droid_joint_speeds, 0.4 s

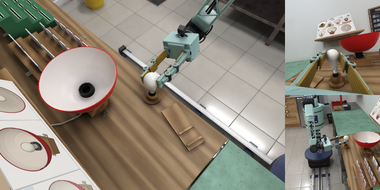R joints -2 83 75 84 100 39, 832 352 112, -19 97 13, 93 22 -30, 54. Torso joints 224. Camera 558 629 670, 39 -31 -86, -70 -71 -7

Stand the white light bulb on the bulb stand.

[0.00, 0.02, -0.02, -0.01, -0.03, -0.01, 0.72, 0.000]
